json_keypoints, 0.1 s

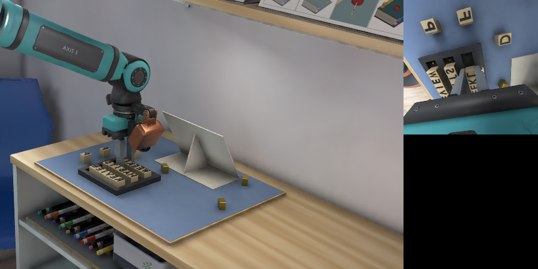R 625 -44 818, 0 -1 -100, 100 -3 0, 21. Camera -392 -1173 1490, 70 61 -36, 68 -73 7
{"arm": {"points": [624.3, -43.2, 937.6, 604.2, -43.3, 817.5, 645.0, -44.7, 817.6]}}

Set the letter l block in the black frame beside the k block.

{"arm": {"points": [624.1, -43.3, 937.2, 599.1, -43.3, 817.1, 649.8, -45.1, 817.3]}}
